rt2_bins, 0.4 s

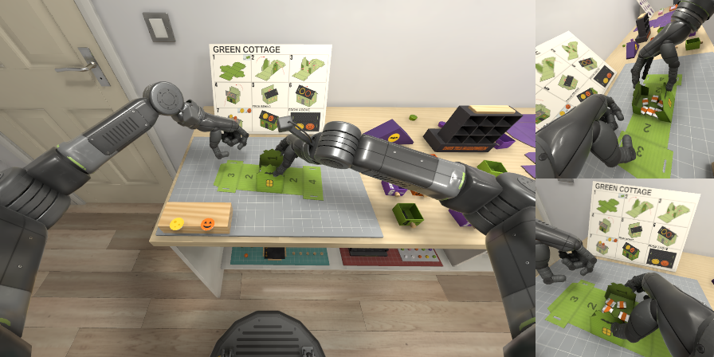R 514 -28 86, 5 50 -86, 99 -10 0, 72, tips 16 12 124, 21 99 125, 4 100 125, -13 109 121, -28 92 108. L 551 98 90, -18 -21 -96, -61 79 -6, 16, tips 17 -25 107, 17 -69 107, 6 -44 74, -10 -40 66, -21 -39 60. Base. Head 0 45. Camera 110 0 492, 65 0 -76, 0 -100 0

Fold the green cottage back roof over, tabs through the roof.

0 128 128 128 128 128 128 103 128 128 128 128 128 128 128 128 128 128 127 128 128 128 128 123 144 117 145 117 74 210 128 128 128 128 128 128 128 128 128 128 128 128 128 128 128 128 128 128 128 128
